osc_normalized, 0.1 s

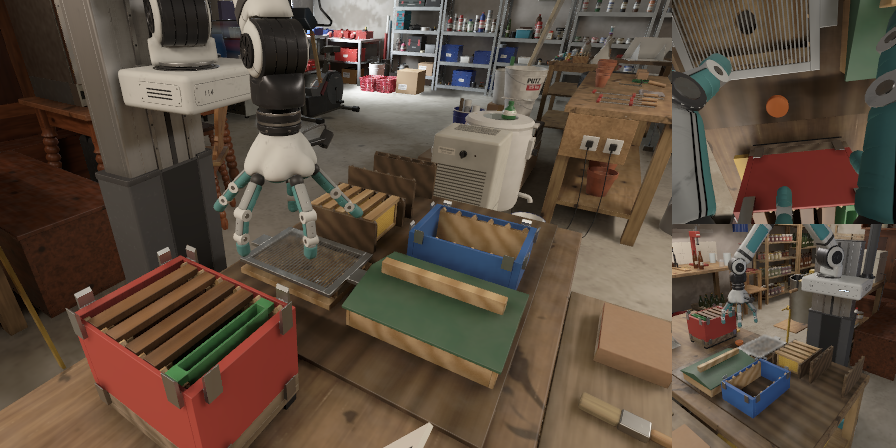R 497 -271 170, 1 -1 -100, 40 -92 1, 144, tips 0 -81 147, 110 -36 131, 46 64 147, -47 65 147, -112 -36 130. Base. Camera 814 -729 467, -40 79 -47, 89 45 1

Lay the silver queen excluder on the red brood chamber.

[-0.026, 0.095, -0.063, 0.002, -0.001, -0.107, -1.00, 0.000, 0.000, 0.000, 0.000, 0.000, 0.000, 0.007, 0.017, -0.006, -0.008, 0.013, -0.006, 0.000, 0.000, 0.000, 0.000, 0.000, 0.000]
